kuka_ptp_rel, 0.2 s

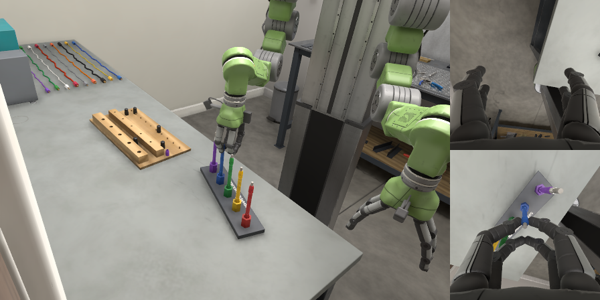R joints -18 -33 69 76 120 147 -57, 400 -97 149, 0 -1 -100, -96 -27 0, 7, tips 18 -11 146, 18 12 146, -18 5 143, -18 -6 143. L joints 26 -16 73 55 122 145 -174, 452 376 178, 0 0 -100, 0 -100 0, 126, tips 18 74 147, 18 -74 147, -18 -74 147, -18 74 147. Torso joints 839. Base. Camera 1054 394 670, -67 -51 -54, -65 76 8

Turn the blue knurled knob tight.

R: PTP_REL {A1 0.65, A2 4.65, A3 -5.49, A4 2.55, A5 -2.83, A6 4.01, A7 21.96}
R: GRIP(0.0)
